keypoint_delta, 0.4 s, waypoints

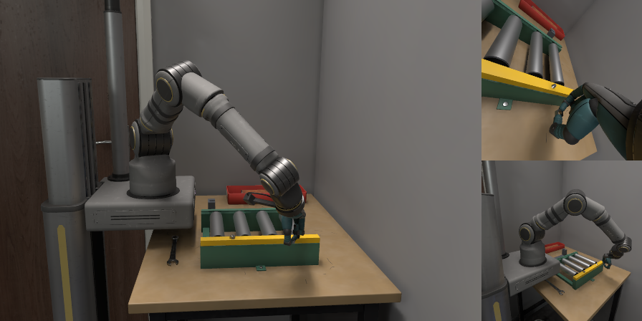R 128 383 858, 0 100 0, 55 0 84, 4, tips 15 26 90, 16 48 91, 6 37 53. Base. Camera 465, 0 21 98, 100 -1 0

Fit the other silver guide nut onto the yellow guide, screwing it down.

R498491557512499501487500499t501504498i501496498m500500500 B500500500
